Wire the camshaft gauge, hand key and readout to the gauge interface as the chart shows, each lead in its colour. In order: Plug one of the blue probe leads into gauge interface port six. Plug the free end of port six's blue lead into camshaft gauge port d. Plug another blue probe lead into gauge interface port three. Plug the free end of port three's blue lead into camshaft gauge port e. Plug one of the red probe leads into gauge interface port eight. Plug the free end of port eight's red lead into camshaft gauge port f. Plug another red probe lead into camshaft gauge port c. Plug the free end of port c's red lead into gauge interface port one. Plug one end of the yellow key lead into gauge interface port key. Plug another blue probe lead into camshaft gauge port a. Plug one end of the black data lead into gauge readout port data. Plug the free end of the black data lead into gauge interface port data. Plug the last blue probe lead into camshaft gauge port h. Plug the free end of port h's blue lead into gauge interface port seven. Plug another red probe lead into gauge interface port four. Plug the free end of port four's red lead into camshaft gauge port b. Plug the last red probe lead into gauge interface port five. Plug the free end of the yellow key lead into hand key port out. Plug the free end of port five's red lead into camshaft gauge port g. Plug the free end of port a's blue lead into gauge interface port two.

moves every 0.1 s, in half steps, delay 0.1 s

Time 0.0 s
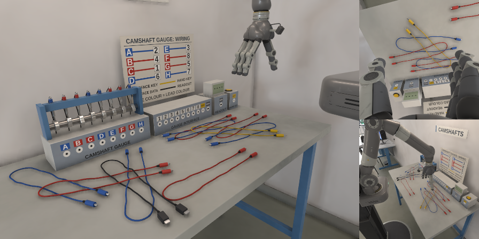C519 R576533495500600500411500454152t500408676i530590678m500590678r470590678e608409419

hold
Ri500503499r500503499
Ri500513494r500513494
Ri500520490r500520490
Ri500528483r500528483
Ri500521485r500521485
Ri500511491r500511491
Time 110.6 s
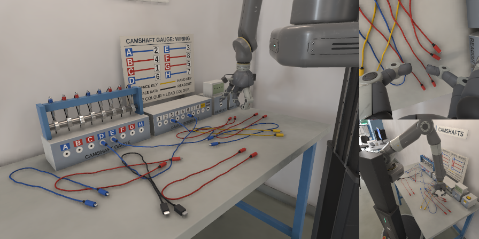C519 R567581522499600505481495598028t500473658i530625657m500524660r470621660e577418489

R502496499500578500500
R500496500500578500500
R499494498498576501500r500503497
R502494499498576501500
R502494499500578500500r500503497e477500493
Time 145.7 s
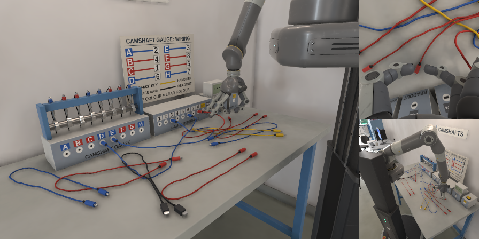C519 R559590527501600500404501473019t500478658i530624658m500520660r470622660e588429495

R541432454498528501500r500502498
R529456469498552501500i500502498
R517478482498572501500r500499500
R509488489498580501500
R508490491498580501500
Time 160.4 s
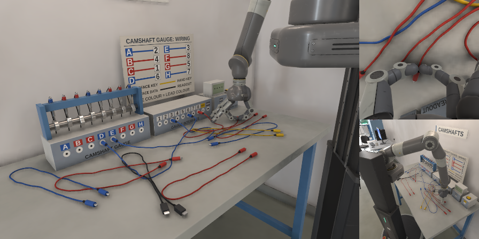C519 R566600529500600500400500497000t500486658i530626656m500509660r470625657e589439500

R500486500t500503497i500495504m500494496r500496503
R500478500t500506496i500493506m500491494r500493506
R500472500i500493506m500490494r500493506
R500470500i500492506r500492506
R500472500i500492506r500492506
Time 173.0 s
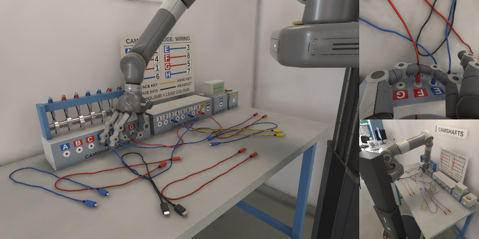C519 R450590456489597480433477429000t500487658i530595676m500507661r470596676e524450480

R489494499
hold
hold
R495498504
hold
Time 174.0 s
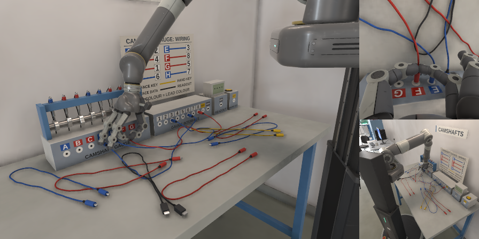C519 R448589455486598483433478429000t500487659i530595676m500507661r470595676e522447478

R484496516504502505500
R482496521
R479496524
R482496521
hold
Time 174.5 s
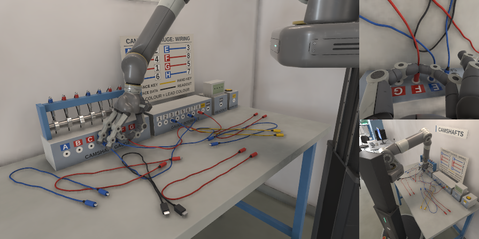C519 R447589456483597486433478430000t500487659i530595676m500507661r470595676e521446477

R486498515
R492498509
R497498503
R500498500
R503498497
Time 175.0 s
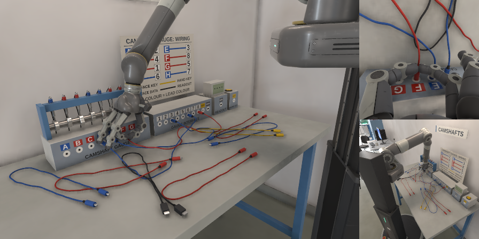C519 R447589457482597486433478430000t500486659i530595676m500507661r470595676e521446477

R503498497
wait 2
R501498497t500505497m500493496
Rt500501500m500499500
Rt500498500m500502500
R503496497t500497500m500503500
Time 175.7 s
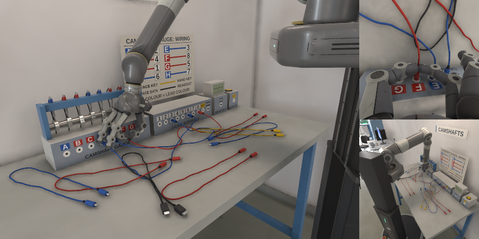C519 R447589457482597486433478429000t500486660i530595676m500507661r470595676e521445477

R501492497t500495500m500505500
R501486497t500492499i500514493m500510499r500515492
R506472494t500496499i500520489m500508499r500517491
R514458485502504499500i500520488r500517490
R529460467502526495500t500501499i500515489r500514490e482426441
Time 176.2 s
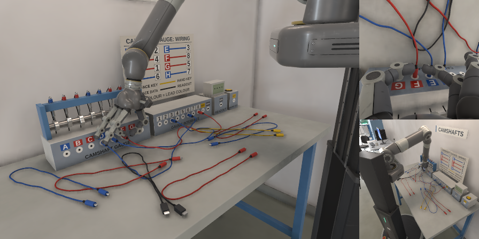C519 R448585456482597486433477429013t500479659i530607670m500516661r470606671e522441476

R541470452503550490500i500510492r500511491
R544480449505564490500i500507494r500510492
R547490452504570488500
R549496452502572487500i500502498
R550500449502574487500r500501499
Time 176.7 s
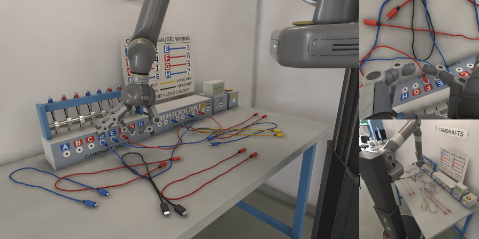C519 R460578443486599498405486473014t500480658i530624658m500518661r470624657e513422451

R550504449499576485500
R550508449497576486500
R550514453496572489500
R550518453494566489500r500502498
R543520458496546493500
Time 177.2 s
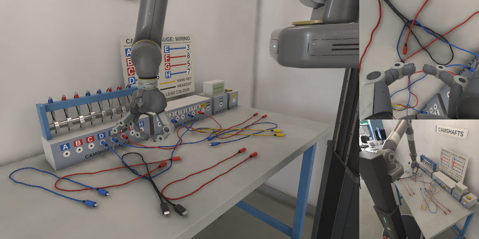C519 R474580430498600502410497543014t500480658i530624657m500518661r470623659e507417429

R535518467497520497500
R523512480499506498500
R508506493
hold
hold
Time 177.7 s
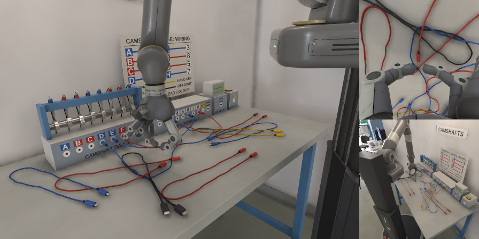C519 R480584424500600501418500557014t500480658i530624657m500518661r470623659e504419423

R496524493500496500500
R493550486
R490556484500496500500
R492546488r500503497
R498536494
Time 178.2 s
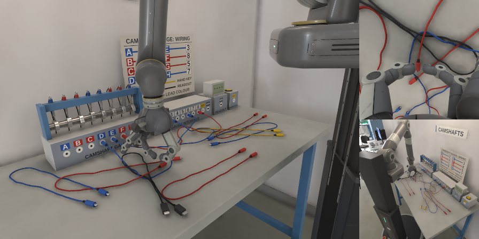C519 R478593421501600500416500555014t500480658i530624657m500518661r470623659e500426421

R499528498
R499520498
R497512499
R500506500
hold
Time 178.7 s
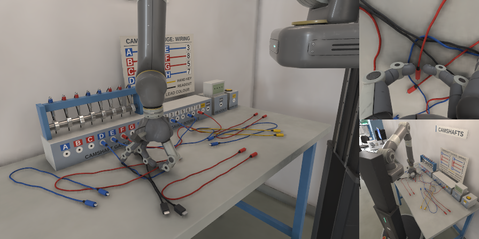C519 R478599420500600500416500555014t500480658i530625657m500518661r470622659e496433420

hold
hold
R500502500t500505500m500494500r500502498
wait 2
R503500501t500504500m500494500
Rt500504500m500494500
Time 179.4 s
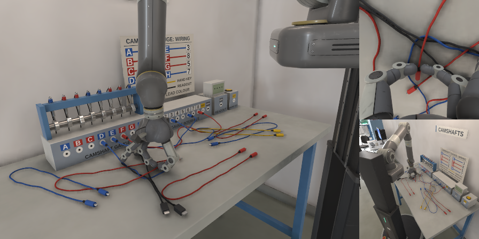C519 R478600421500600500416500555005t500484658i530625656m500513661r470621660e496433420

R500500500t500504500m500494500
Rt500502498i500498502m500495497
R499498498t500504497i500494505m500493495r500499500
R500492500t500505497i500493506m500492495r500497502
R500486500i500493506r500496503
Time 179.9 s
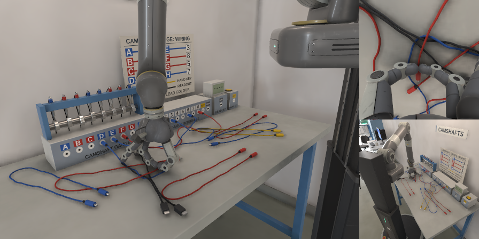C519 R478600421500600500416500555000t500486658i530624657m500508661r470620661e496433420

R500478500t500506497i500492506m500491495r500498501
R500472500i500492506r500499500
R500470500t500506496i500492506m500490494r500501500
R502474499t500507496i500492505m500489494r500502499
R500484500i500492505m500488493r500501499
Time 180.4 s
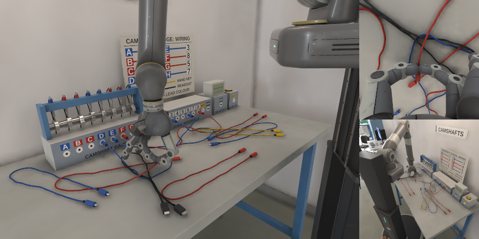C519 R478594420500600500416500555000t500487658i530613666m500508660r470609669e499428420

Rt500508496i500492504r500498501
Ri500492505r500496502
Ri500492504r500495503
R498494501i500493503r500493504
R492470503i500496502r500493504
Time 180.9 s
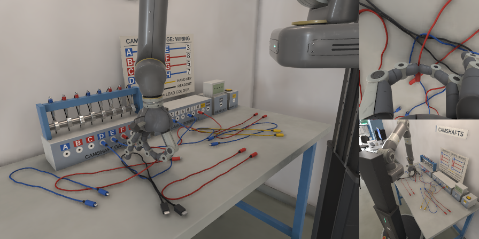C519 R478592420500600500416500555000t500487658i530600674m500508661r470607670e500426420

R484444503500496500500i500498501m500487492
R468424505497480499500r500496502
R449420507494460496500
R430434511494440494500i500499500r500497501
R417456511491426492500
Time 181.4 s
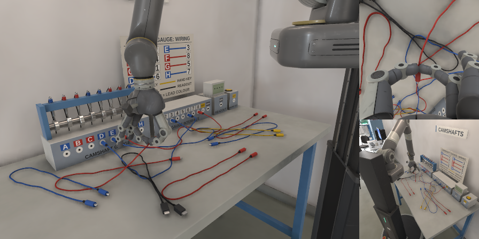C519 R471576421501600499409501541000t500487658i530596676m500508661r470599675e507415425

R410478508491420492500r500497501
R406494509493420492500
R406508511495420491500
R409522512497422491500
R419540517499424490500
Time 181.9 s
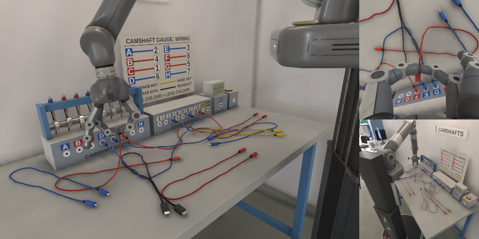C519 R447571424511599496406510468000t500487658i530595676m500508661r470596676e503428438

R429556522499432492500
R445562525501458497500
R464560525503484501500
R479546520
R488532515
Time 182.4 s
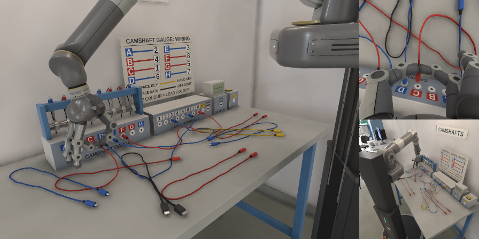C519 R430585430519598503432515428000t500487658i530595676m500508661r470596676e493454436

R494516506
hold
hold
hold
R493502511
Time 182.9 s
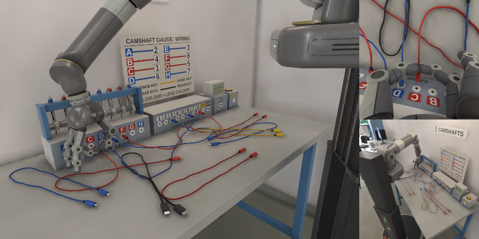C519 R428589432518598503432515428000t500487658i530595676m500508661r470596676e492458435

R487504519
R489502517
R491500511
R494500508
R494500506
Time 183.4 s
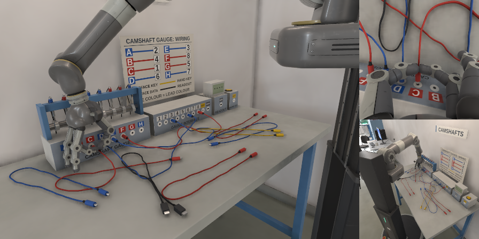C519 R426589435517598503432514428000t500487658i530595676m500508661r470596676e492461436

R494498506
R496498506
R495498504
R492498501
R489496499
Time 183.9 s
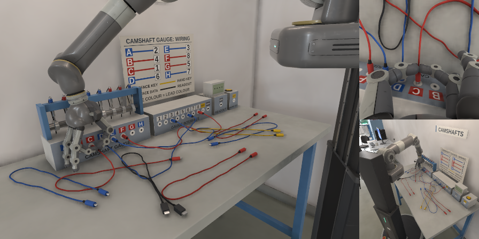C519 R425590436518598503432514428000t500487658i530595676m500508661r470596676e492462436

R489496499
hold
hold
hold
R493498504507498508500
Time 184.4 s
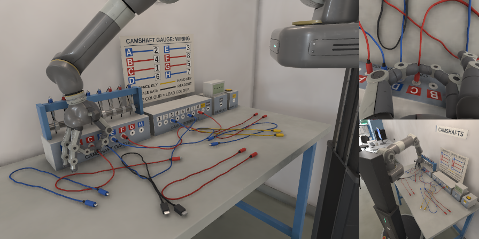C519 R424589435518598503432515428000t500487659i530595676m500508661r470596676e492463435

R491496505513496514500e503464497
R491494505513496514500
R491494505511496513500
R487496511
R483494518
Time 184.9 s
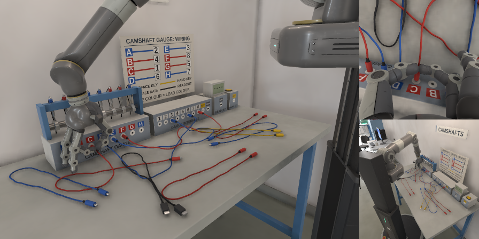C519 R424590435508599512432515428000t500487659i530595676m500508661r470596676e492456434

R482494521
R480494522
hold
R486496515
R491496511
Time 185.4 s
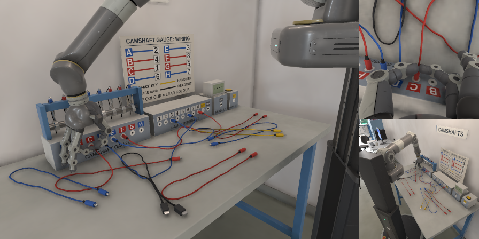C519 R423589436508599512432514428000t500487659i530595676m500508661r470596676e492457434

R496496508
R499496503
R499496498
R499498498501500502500
hold
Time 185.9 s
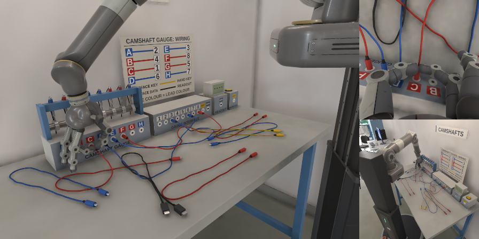C519 R423589436507599513432514428000t500487659i530595676m500508661r470596676e492456434

hold
Rr500499500
Rt500504496i500508496m500493495r500507497
Rt500495498i500517491m500505498r500517491
R500496500t500489500i500523487m500513499r500525484
R502490499t500488501i500517489m500515500r500521485
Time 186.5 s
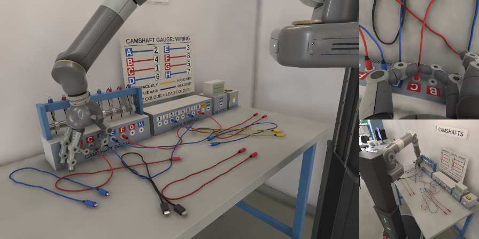C519 R423589436507599513432514428000t500486659i530599674m500508661r470599674e492455434

R503486497t500492500i500514489m500511501
R511474488r500506495
R524462477500502500500t500499499m500501500
R547458463500518500500
R570466457498540501500r500501499
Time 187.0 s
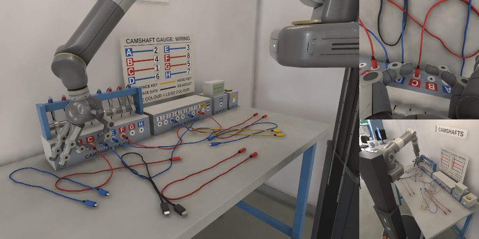C519 R425583433506599513432514428024t500475658i530624658m500523660r470624658e494448433

R581478472496560501500
R584488492494572502500
R585496509495578504500
R588500516495580504500e529454522
R588500516497580503500e530458519
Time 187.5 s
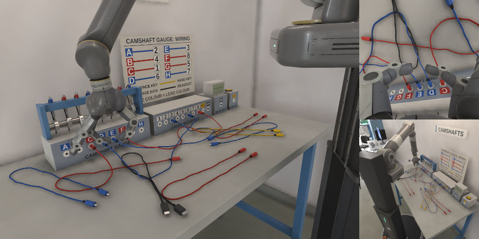C519 R444578427508599507405510469024t500475658i530624657m500523660r470625657e500430433

R587500519498580505500
R587502519499580504500
R586502517499580504500
R586504517502578506500
R586508517502576506500
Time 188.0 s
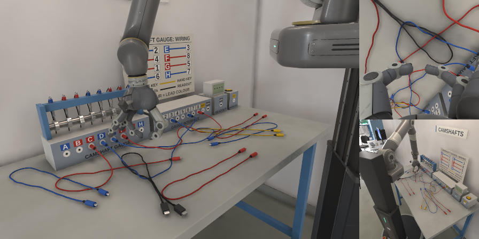C519 R471578433504600499414504551024t500475658i530624657m500523660r470625657e508419434

R585514515501566504500
R583520514503550501500
R565520510503528501500
R546518503
R524510502
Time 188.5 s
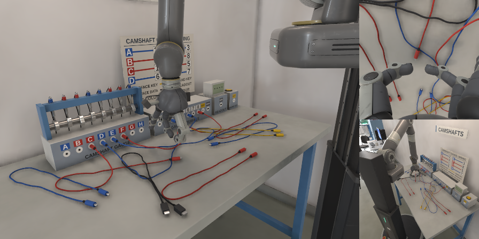C519 R492582437500600500452500588024t500475658i530624657m500523660r470625657e509416432

hold
R500500500
hold
R499504498
R492526496
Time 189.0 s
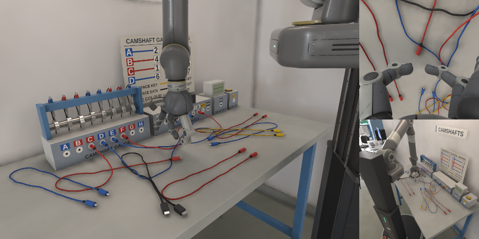C519 R495584437500600500452500588024t500475658i530624657m500523660r470625657e508416433

R485548493
R483554493
R487548494
R494536496
R497526499
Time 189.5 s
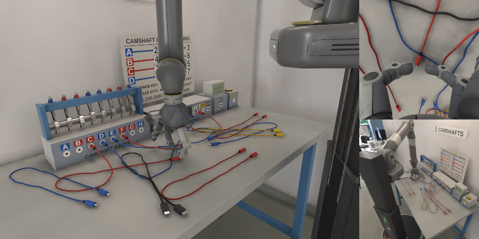C519 R492595435501600500452500588024t500475658i530624657m500523660r470625657e502427432

R498518501
R500514500
R500508500
hold
hold
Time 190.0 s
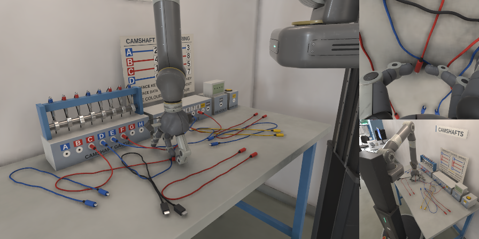C519 R492600435500600500452500588024t500475658i530624657m500523660r470625657e499432432

Rt500504500m500496500
R500502500t500505500m500495500
Rt500505500m500495500
Rt500504500m500495500
Rt500503500m500495500
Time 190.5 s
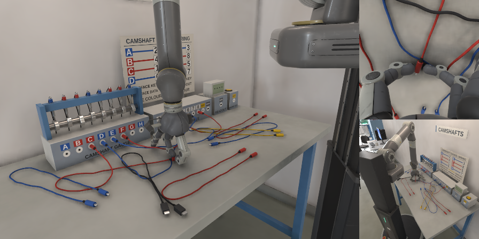C519 R492600435500600500452500588017t500478658i530624657m500519660r470625657e499432432

Rt500503500m500495500
Rt500504500m500495500
Rt500504500m500495500
Rt500501498m500497498r500499501
Rt500504496i500495505m500491494r500494505
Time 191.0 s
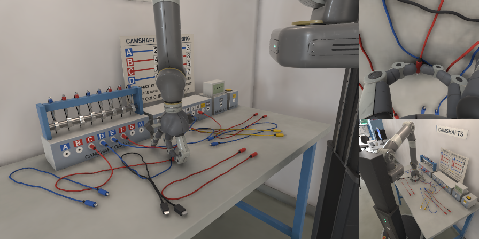C519 R492600435500600500452500588007t500483659i530624657m500513661r470625657e499432432

R500500500t500503497i500493506m500494496r500493506
R500498500i500493506m500494498r500492506
R500494500t500504498i500495504m500493497r500493505
R500488500t500505498i500495503r500493505
R500480500t500506498i500496503m500492496r500495504
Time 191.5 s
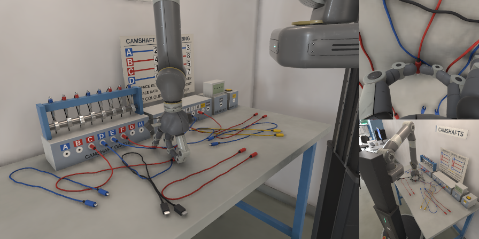C519 R492600435500600500452500588005t500483657i530618663m500511660r470617663e499432432

R500472500t500506497i500495503m500491495r500495503
R500470500t500507497i500494504m500490495r500496503
R500472500t500507496m500489494r500496502
R500480500t500508496i500495503m500488494r500497502
Ri500496502m500487493r500497502
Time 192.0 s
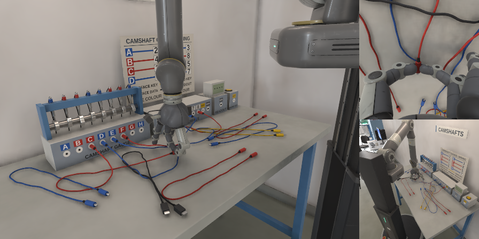C519 R492593435500600501452500588005t500483658i530609669m500511660r470609669e502425431

Rt500509495i500496502m500486492r500497502
hold
Rt500510494i500497502m500485491r500496502
R511496494
R524490483t500511494i500496502m500483490r500496502
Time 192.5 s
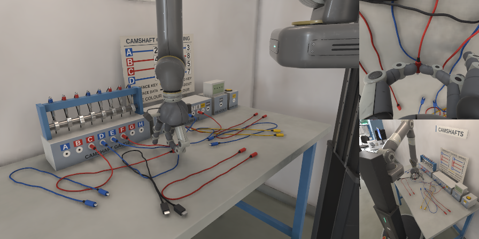C519 R492591435500600500452500588004t500483658i530604671m500511660r470604672e503424431

R537490498500490500500
R545496533500476500500t500512493i500496502m500482489r500496502
R541510552498470501500
R528526545497470499500t500513492i500496502m500481488r500496502
R514532529499480498500
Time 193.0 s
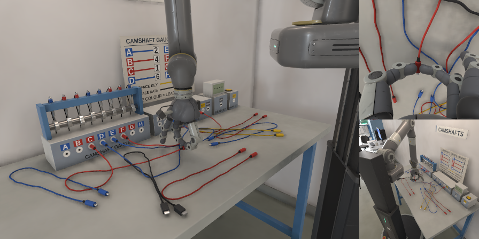C519 R501591439500600500440500580004t500483659i530599674m500511660r470599674e505423436

R506530513502492499500i500497502r500497502
R501524504
R501518502
R501512502500500500500
hold
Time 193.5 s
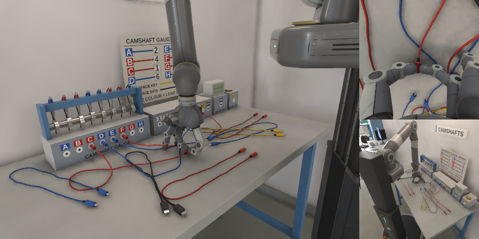C519 R503597443500600501433499574004t500483659i530596676m500511660r470596676e503430439

hold
hold
hold
hold
Ri500500499r500501499
R498504501t500508495i500509495m500488493r500505497
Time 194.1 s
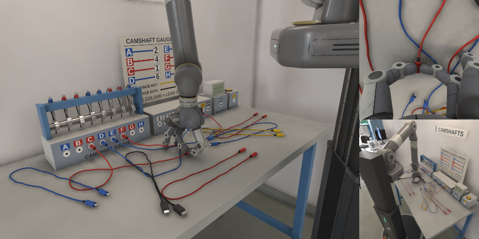C519 R503598443498600502432497574004t500483659i530596676m500511660r470596676e502430438

Rt500501498i500512494m500500498r500518489
R500502500t500497499i500521487m500506499r500525484
R500492500i500516489m500507500r500522484
R502482499t500496500i500514489m500507501
R502470499t500498500i500510492m500503500
